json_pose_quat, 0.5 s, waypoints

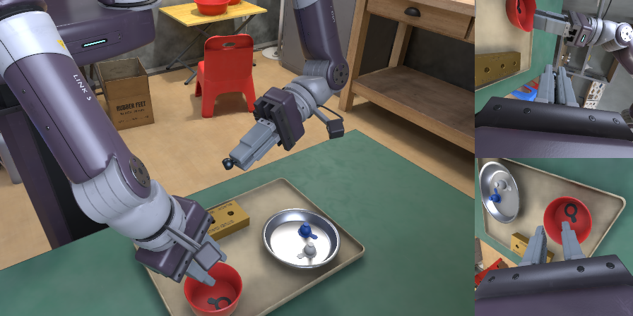R 550 48 74, 7 46 -89, 38 -83 -40, 27. L 472 168 172, 9 -92 -38, -4 -38 92, 8. Camera 860 -134 531, -64 49 -59, 61 80 0
{"right": {"position": [0.550, 0.048, 0.074], "rotation": [0.226, -0.954, -0.180, -0.079], "gripper": 0.027}, "left": {"position": [0.472, 0.168, 0.172], "rotation": [0.556, 0.830, 0.008, 0.051], "gripper": 0.008}}

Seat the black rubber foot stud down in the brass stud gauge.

{"right": {"position": [0.501, 0.070, 0.139], "rotation": [0.481, -0.871, -0.087, -0.048]}, "left": {"position": [0.466, 0.171, 0.167], "rotation": [0.622, 0.757, 0.131, 0.149], "gripper": 0.000}}
